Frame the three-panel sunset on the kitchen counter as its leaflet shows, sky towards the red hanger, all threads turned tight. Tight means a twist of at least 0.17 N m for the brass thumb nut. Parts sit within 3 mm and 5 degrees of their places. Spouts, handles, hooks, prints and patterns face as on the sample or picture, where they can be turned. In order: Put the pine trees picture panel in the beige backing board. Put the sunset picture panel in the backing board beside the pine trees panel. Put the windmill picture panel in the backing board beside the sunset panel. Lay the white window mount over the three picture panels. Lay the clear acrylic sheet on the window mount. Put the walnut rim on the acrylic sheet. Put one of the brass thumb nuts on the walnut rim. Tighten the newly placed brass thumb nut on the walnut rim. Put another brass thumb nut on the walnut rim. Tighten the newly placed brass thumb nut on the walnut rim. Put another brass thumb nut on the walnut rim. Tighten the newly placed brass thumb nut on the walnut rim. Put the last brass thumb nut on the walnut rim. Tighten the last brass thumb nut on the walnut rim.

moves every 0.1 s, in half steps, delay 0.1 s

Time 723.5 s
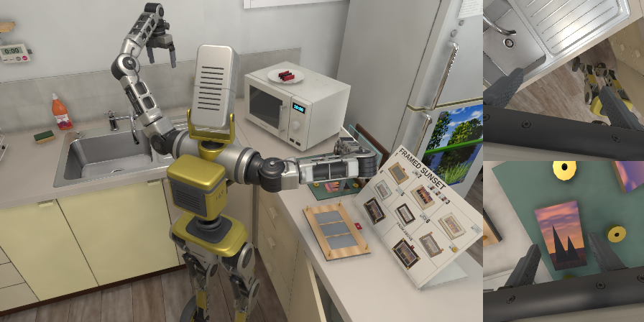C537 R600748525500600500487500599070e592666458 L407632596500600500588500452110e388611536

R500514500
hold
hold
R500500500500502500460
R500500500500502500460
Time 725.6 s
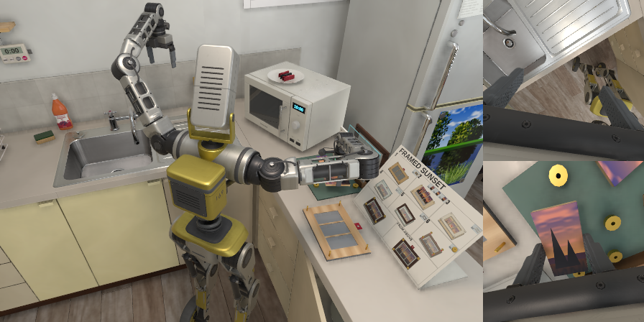C537 R598739523500600500509500600055e592664455 L407632596500600500588500452110e388611536

R476454474501574502500
R478460470501578502500e497488462
R479468467500580500500
R482476469498580501500
R486484467498580501500
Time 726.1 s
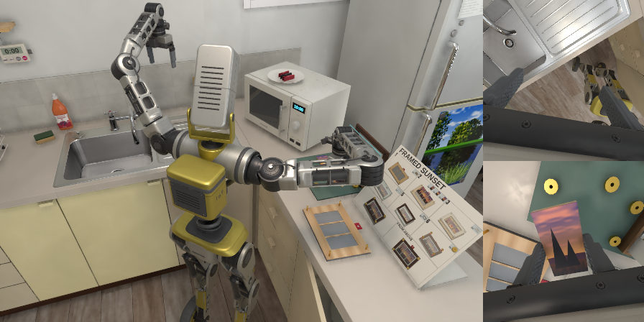C537 R592728515500600500571499570055e591661444 L407632596500600500588500452110e388611536

R487490464500580500500
R488496462500580500500
R488502462500580500500
R489508459500580500500
R490514456500580500500
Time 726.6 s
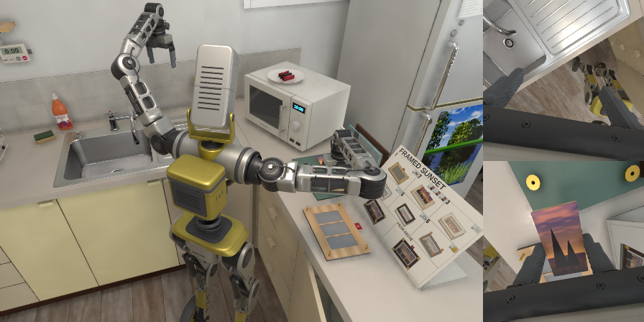C537 R588726505500600500600500503055e590665434 L407632596500600500588500452110e387611536

R490518456500580500500
R489522455498580501500
R488526451498580501500
R487528449500580500500
R484530448500578500500e471532447
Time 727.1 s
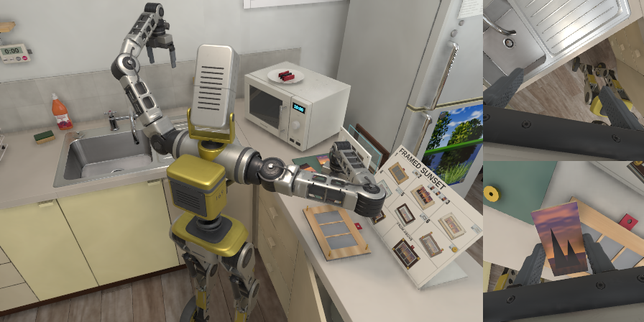C537 R585732492500600500575500433055e586671422 L407632596500600500588500452110e387611536

R484530448500574500500e469534448
R485526454500564500500e469530454
R488522462500552500500e474516465
R491516473498536501500e483508477
R496510485498520501500e491500484
